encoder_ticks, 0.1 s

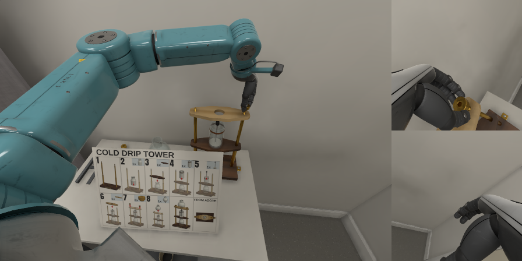R joints 103 60 -77 63 83 -70 3, 611 -490 397, 0 0 -100, 100 -1 0, 86, tips 15 -4 124, 24 97 126, 6 97 125. L joints 108 32 -94 84 75 -75 62, 608 154 354, -11 -8 -99, -99 -10 12, 20, tips 15 -30 124, 24 -66 125, 6 -65 125. Torso joints 310. Base. Head 33 42. Camera 138 45 652, 62 40 -67, 54 -84 0
3220,2729,1166,2764,2988,1251,2080,86,15,-4,124,24,97,126,6,97,125,3277,2409,984,3000,2897,1199,2753,20,15,-30,124,24,-66,125,6,-65,125,310,0,0,2048,2422,2526

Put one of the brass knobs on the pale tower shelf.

3220,2730,1166,2764,2988,1251,2080,86,15,-4,124,24,98,125,6,97,125,3271,2409,982,3003,2890,1204,2751,6,16,-43,120,23,-59,123,6,-60,123,310,0,0,2048,2421,2526
